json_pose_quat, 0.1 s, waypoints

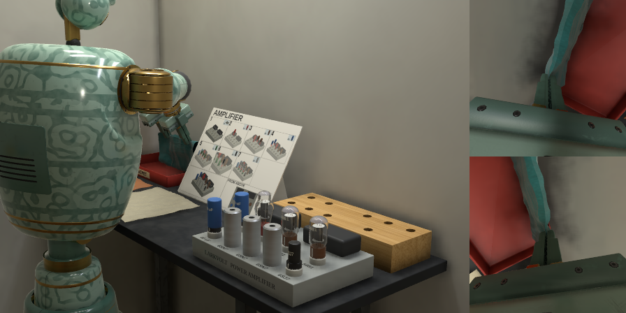R 663 22 131, 42 -18 -89, 81 -37 46, 2. L 731 149 128, 42 -20 -88, -81 35 -47, 2. Base. Camera -1262 -1157 624, 86 44 -24, 46 -89 0
{"right": {"position": [0.663, 0.022, 0.131], "rotation": [0.198, 0.816, 0.527, 0.132], "gripper": 0.002}, "left": {"position": [0.731, 0.149, 0.128], "rotation": [0.126, -0.530, 0.813, -0.205], "gripper": 0.002}, "base": [0.000, 0.000, 0.000]}

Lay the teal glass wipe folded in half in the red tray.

{"right": {"position": [0.653, 0.027, 0.117], "rotation": [0.210, 0.812, 0.527, 0.140], "gripper": 0.003}, "left": {"position": [0.722, 0.154, 0.116], "rotation": [0.133, -0.528, 0.810, -0.216], "gripper": 0.003}, "base": [0.000, 0.000, 0.001]}
